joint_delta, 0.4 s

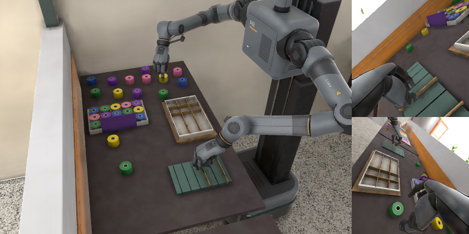R joints -5 66 -3 126 79 -63 -22, 464 -286 127, 0 -1 -100, 61 79 -1, 41, tips 17 7 124, 27 85 125, 6 44 75, -13 40 67. L joints 5 80 -38 125 30 -43 53, 493 290 62, 0 0 -100, -98 18 0, 14, tips 17 -32 123, 25 -62 124, 6 -62 125, -13 -40 66. Torso joints 660. Base. Camera 864 1023 997, -25 -72 -65, -94 34 -1

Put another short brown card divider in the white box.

R500500500500500500500499t500500500i500500500m500500499r500500499 L496485493487483505498501t500500500i500500500m500500500r500500500 B500500500
